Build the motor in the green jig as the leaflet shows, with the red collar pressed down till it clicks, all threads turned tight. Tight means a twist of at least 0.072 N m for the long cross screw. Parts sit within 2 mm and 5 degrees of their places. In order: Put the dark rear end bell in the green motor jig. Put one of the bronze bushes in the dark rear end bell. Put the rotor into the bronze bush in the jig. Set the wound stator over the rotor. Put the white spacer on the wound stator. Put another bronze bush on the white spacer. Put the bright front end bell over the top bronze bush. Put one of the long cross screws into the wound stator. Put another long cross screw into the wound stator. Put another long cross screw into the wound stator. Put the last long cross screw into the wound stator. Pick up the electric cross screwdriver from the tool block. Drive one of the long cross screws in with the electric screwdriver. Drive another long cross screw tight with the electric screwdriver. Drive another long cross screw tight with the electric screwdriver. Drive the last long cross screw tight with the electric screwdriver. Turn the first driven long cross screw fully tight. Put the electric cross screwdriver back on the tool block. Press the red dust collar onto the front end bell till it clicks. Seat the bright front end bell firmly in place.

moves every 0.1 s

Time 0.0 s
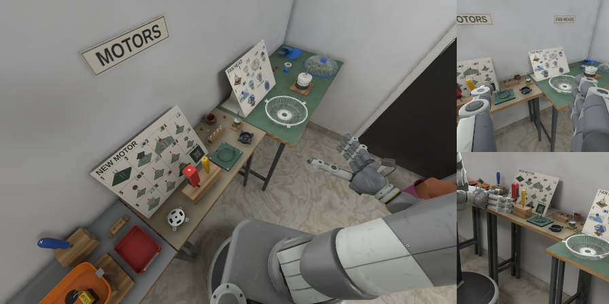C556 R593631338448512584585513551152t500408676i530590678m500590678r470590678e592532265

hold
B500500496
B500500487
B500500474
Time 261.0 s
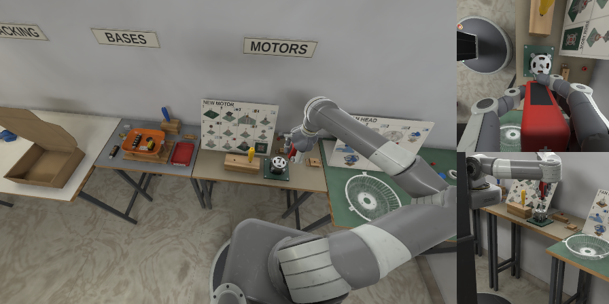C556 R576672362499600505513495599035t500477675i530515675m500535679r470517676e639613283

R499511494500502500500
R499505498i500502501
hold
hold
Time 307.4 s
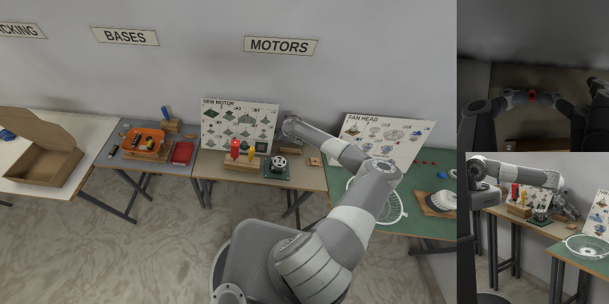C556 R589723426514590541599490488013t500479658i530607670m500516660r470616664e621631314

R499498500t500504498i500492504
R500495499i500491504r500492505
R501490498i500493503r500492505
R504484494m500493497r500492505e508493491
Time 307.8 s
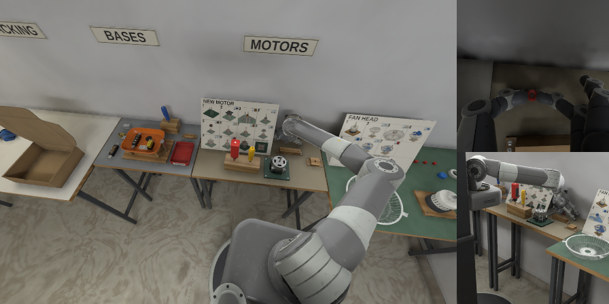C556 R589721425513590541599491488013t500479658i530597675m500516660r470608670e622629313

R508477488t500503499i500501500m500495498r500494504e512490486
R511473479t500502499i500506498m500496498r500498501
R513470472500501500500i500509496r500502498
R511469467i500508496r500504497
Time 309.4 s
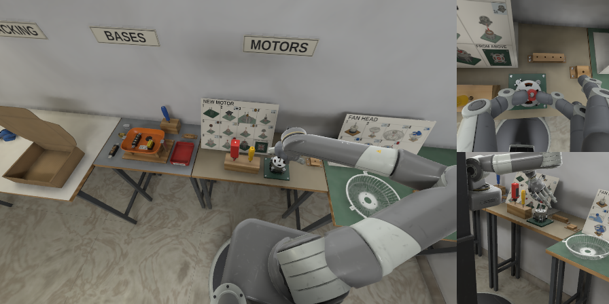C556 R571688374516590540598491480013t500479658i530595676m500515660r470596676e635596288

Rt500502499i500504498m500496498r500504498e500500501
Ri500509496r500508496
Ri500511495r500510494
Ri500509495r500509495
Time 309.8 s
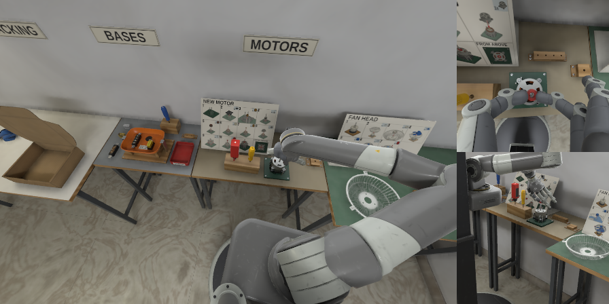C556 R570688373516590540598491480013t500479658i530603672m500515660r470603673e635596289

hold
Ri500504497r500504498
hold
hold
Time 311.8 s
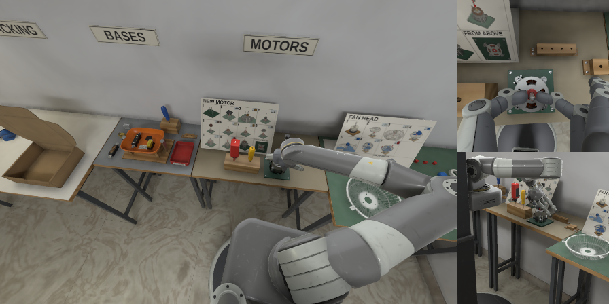C556 R570701373511591541598497480013t500479658i530611668m500515660r470610668e637608287

hold
R500500500
hold
hold
R500502500t500504498m500494496
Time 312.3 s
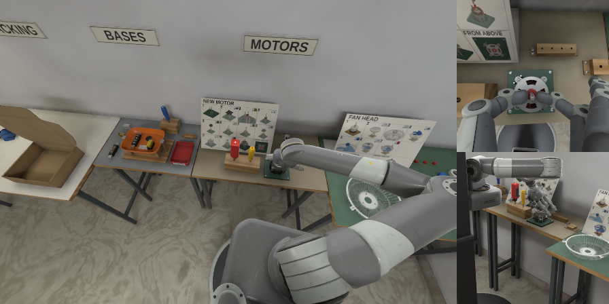C556 R571701373511591541598497480013t500479658i530611668m500515660r470610668e637608287

R500504500t500506497i500496502m500491494r500495503
R500505500t500507497i500494504m500489494r500492505
R500506500t500508496i500492505m500487493r500492505
R500507499t500509495i500492504m500485492r500492504
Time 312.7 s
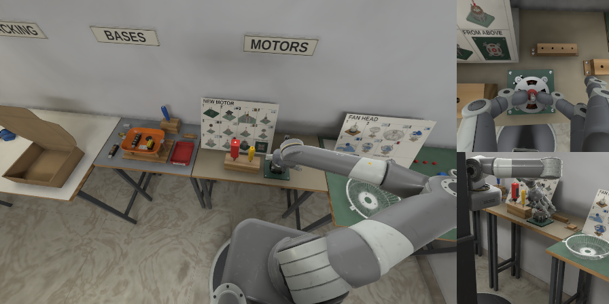C556 R571702373511590541598497480013t500480658i530604672m500516659r470603673e637609288

R501508499t500510495i500495503m500483490r500494503
R501510499t500512494i500496502m500481489r500495502
R501511499t500513494i500495502m500479489r500496502
Ri500497501
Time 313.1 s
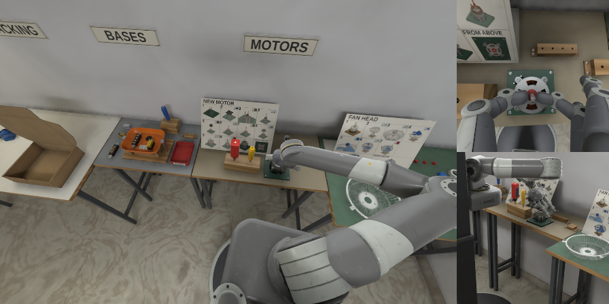C556 R571702373511590542598497480013t500479657i530597675m500516659r470597675e637609288

Ri500497501m500479489r500498501
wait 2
R501508499t500511495i500499501m500483492r500499501
R501504499t500509497m500486494
R500501499t500508497m500488495e501504499
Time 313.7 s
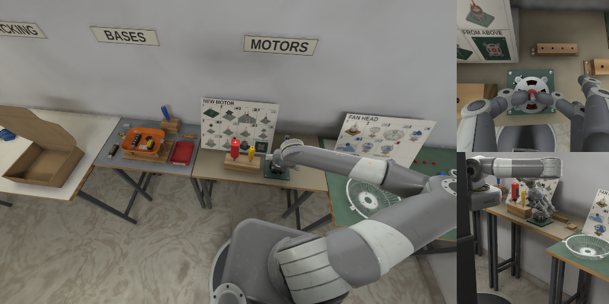C556 R571702373511590541598497480013t500479657i530595676m500516659r470595676e637608287

R500499499t500507498i500499500m500490496r500499500e501502499
R500498499t500506498m500491496
R500498500m500492496
R500498500t500505497
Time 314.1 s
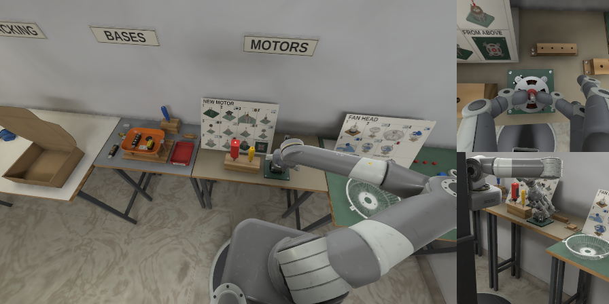C556 R571702373511591541598497480013t500479659i530594677m500515660r470594677e637609287

Rm500493496
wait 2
R501498500t500502499m500497498
R501497500t500499500m500499500
R500497500t500498500m500502500
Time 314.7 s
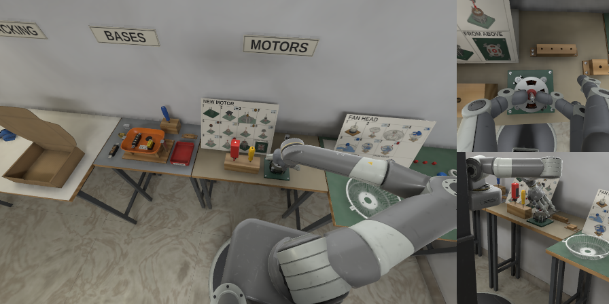C556 R571701373511590541598497480013t500479659i530594676m500515660r470594677e637608287

R500498499t500497500m500504500
R500497499t500495500i500506497m500508500r500506497
R500495499t500495500i500516491m500508500r500516491
R499490496t500496499i500517491r500520489
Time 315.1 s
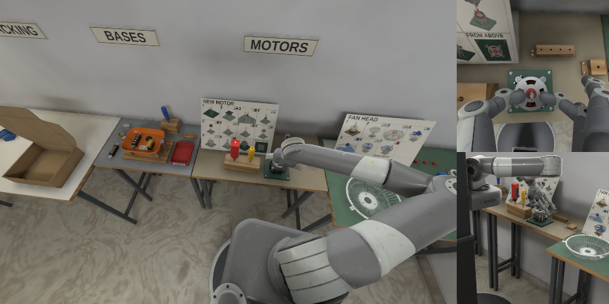C556 R571699372511590541598497480025t500474659i530604671m500523660r470604671e637607287

R498485493t500498499i500516490r500520488e501489494
R498479489i500514490r500514490e501485491
R498475485i500512491r500509492e501478487
R497475484i500509493r500506495e500478487
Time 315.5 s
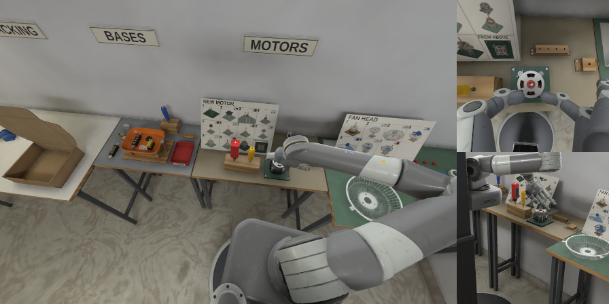C556 R570689367511590541598497480028t500473658i530622659m500524660r470622659e638599283

R497479485e500482488
R498485490
R499491494
R499495498
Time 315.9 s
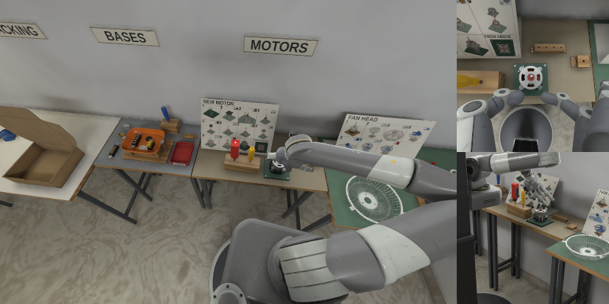C556 R569683363511590541598497480028t500473658i530624657m500524660r470625657e637593279

hold
hold
R500501500
hold
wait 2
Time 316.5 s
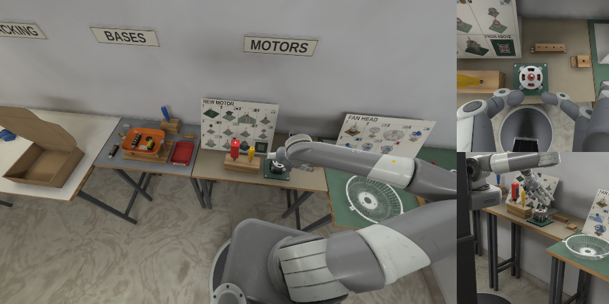C556 R569683363511591541598497480028t500473658i530624657m500524660r470624657e637593279

R500503502501499500500t500492500m500508499
R501506505502499500500t500488506m500517510
R502511509503498501500t500482515m500521517
R502515512504497501500t500478517m500516514e506526498
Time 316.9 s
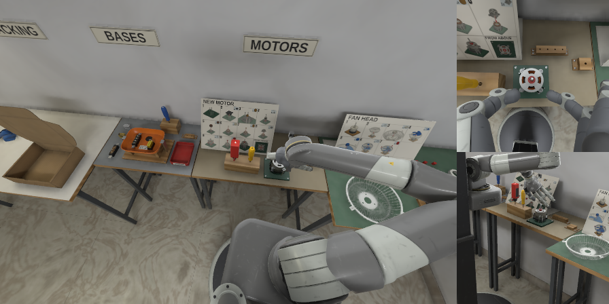C556 R569686365510589544598498482055t500462664i530624657m500540670r470624657e638596279

R502516512504497501500m500512508e506528497
R502515511504497501500e505524496
R502515509503498500500e504522498
R502515506502498500500m500501500
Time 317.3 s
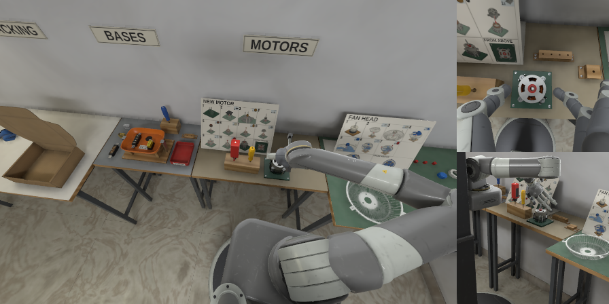C556 R570693370507587548599499486085t500444677i530624657m500552678r470624657e640607278

R500518504
R500519502501500501500
R500517500
R500514499e500515500
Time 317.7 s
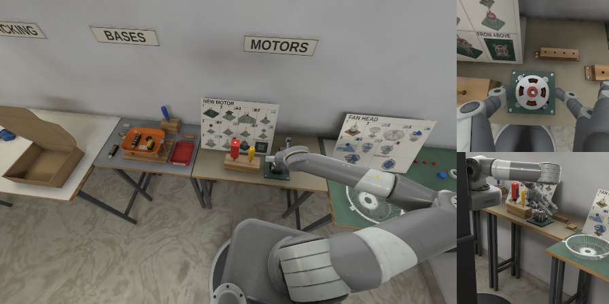C556 R570701371506587549599500487084t500445676i530624657m500552678r470624657e641614278

R500509500
R500506500
hold
hold
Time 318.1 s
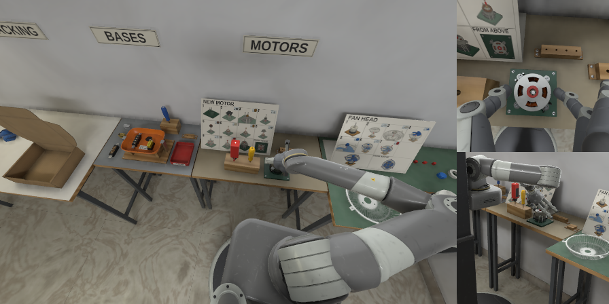C556 R570704371506587550599500487084t500445676i530624657m500552678r470624657e641617278

hold
Rt500505500m500495500
hold
Rm500495500
Rt500505497m500495496
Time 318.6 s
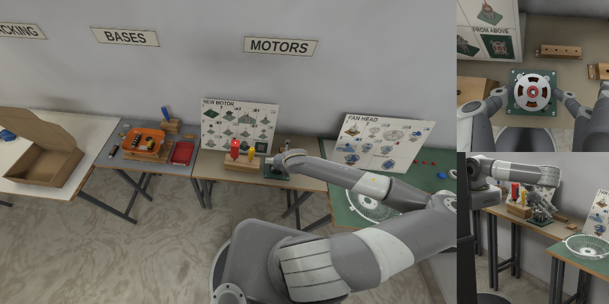C556 R570704371506587550599500487074t500450676i530624657m500547678r470624657e641617278

Rt500505496m500495495
Rt500505494m500495493
Rt500503501m500496501
Rt500507501i500496503m500489501r500497502
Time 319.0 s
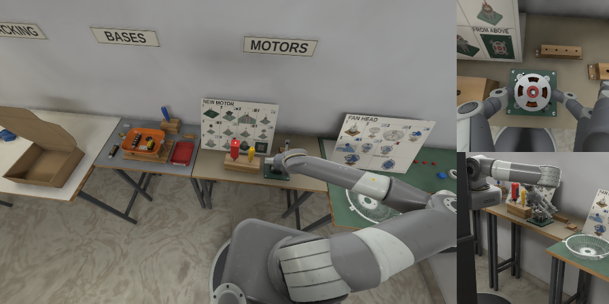C556 R570704371506587550599500487068t500453673i530624658m500544674r470624657e641617278

Rt500512501i500493506m500482500r500493506
Rt500514499i500492506m500480497r500493506
Rt500514498i500492506m500480496r500492506
R500500501i500492506r500492506
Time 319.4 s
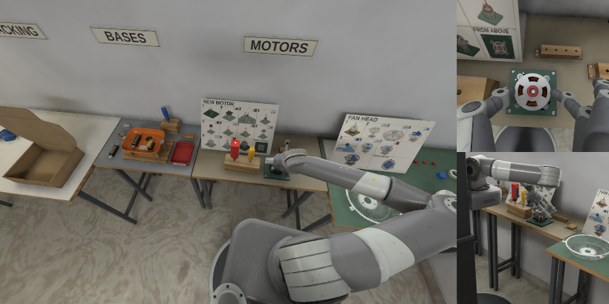C556 R570704371506587550599500487066t500454674i530615665m500543675r470615665e641617278

R501499501500499499500i500492505r500492506
R502499500500498499500i500492505r500492505
R502500500500498500500i500492505r500493504
R501501500i500492505
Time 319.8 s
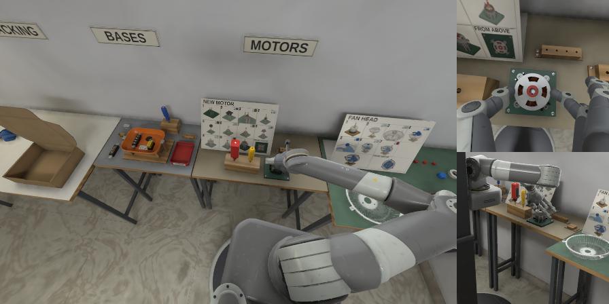C556 R570704371505587550599500490066t500454674i530605671m500543675r470605671e641617277

Ri500492505r500494503
Ri500494503r500493503
hold
Ri500498501r500494503
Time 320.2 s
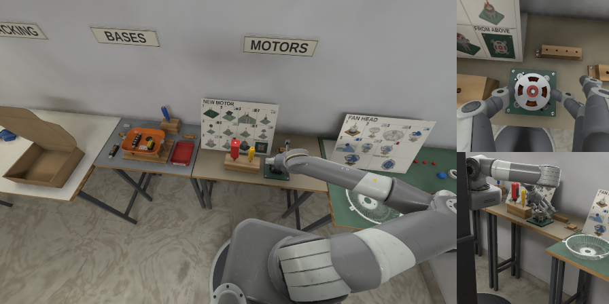C556 R570704371505587550599500490066t500454674i530597675m500543675r470598674e641617277

Ri500497501r500496502
hold
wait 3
R501500500
R501499499
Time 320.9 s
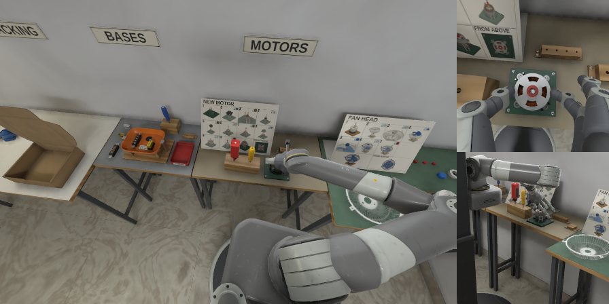C556 R570704371505587550599500490066t500454674i530595676m500542675r470595676e641617277

R501499499500499500500
R501500499
R501501499
R500501500
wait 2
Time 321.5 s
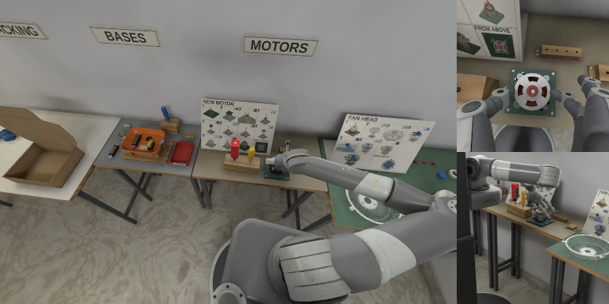C556 R571704371504587550600500490066t500454674i530595676m500542675r470595676e641617277

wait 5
R500500499
R500499499
R500500499500501499500
hold
R499501499
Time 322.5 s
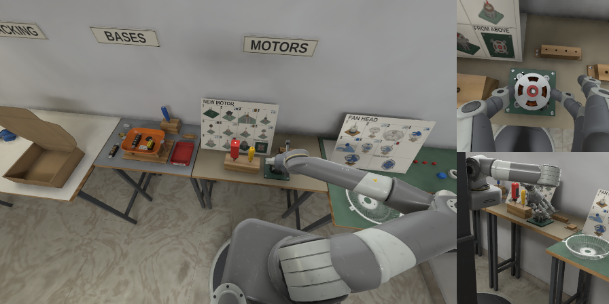C556 R571704371505587550599500490066t500454674i530595676m500543675r470595676e641616277

hold
R500501500500500500500
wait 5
Rt500507499m500490498
Rt500499500m500499500
Rt500498502m500501503
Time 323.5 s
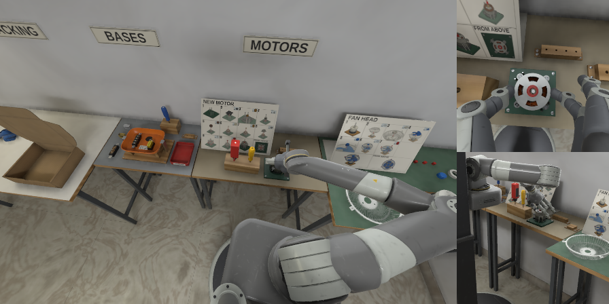C556 R571704371505587550599500490068t500452674i530595676m500544675r470595676e641616277

Rt500497502m500502503
Rt500497501m500503502
Rt500495501i500509496m500506501r500508496
Rt500495500i500519490m500506500r500518490
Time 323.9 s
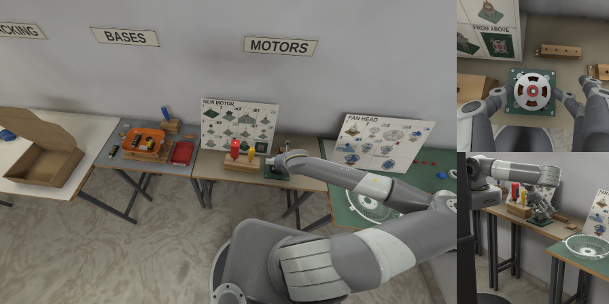C556 R571704371505587550599500489076t500449676i530600674m500549678r470599674e641617277

Ri500519489m500505500r500520488
Ri500514490r500518488
Ri500510492r500513490
Ri500510492r500508493
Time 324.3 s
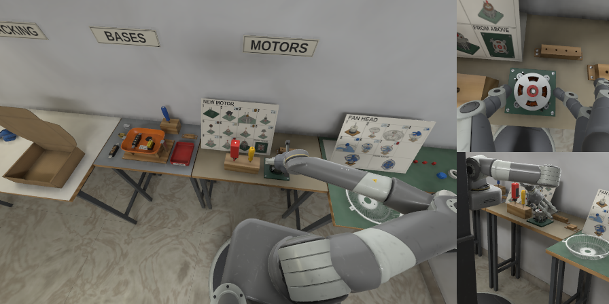C556 R570704371505587550599500489083t500445676i530619662m500552678r470621660e641616277

Rr500505496
R500498499
R500496499i500501499e502501498
R500490499
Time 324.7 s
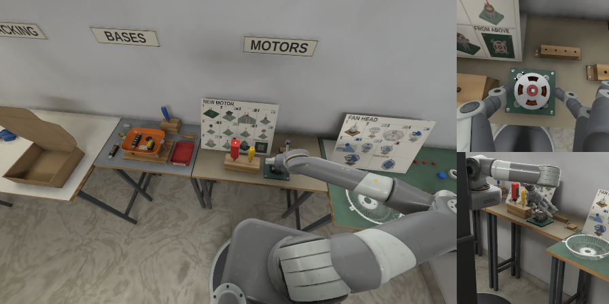C556 R571703370505587550599500489083t500446676i530624658m500552678r470625657e641616277

R499483498
R499474495i500502498e500478495
R499465491e500472490
R498461488e500467486
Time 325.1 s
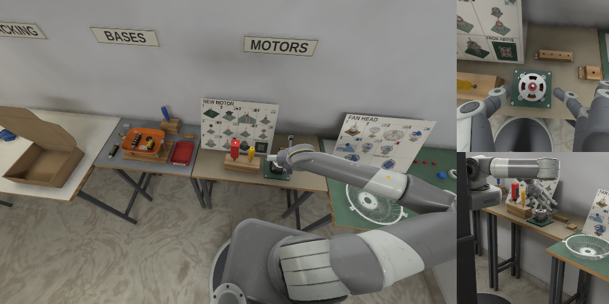C556 R570690368505586550599500489083t500446676i530623659m500552678r470625657e641607274

R499462487e498468485
R498470489e499475486
R499480493
R500489497
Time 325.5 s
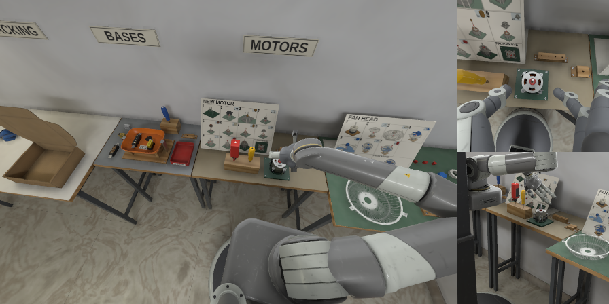C556 R570678363506586550599500489083t500446676i530623659m500552678r470625657e640596268

hold
hold
hold
hold
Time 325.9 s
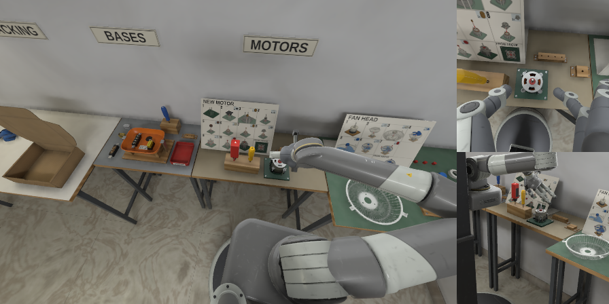C556 R570677363505587550599500489083t500446676i530623659m500552678r470625657e640595268

hold
hold
hold
hold
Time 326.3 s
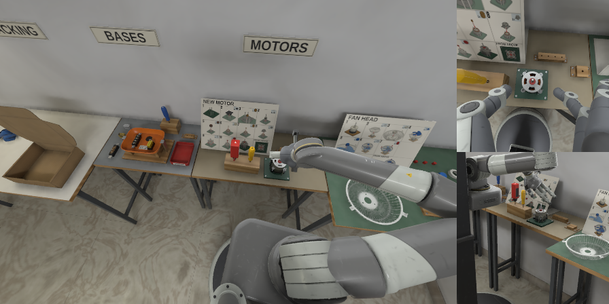C556 R570678363505587550599500489083t500446676i530623659m500552678r470625657e640595268

done
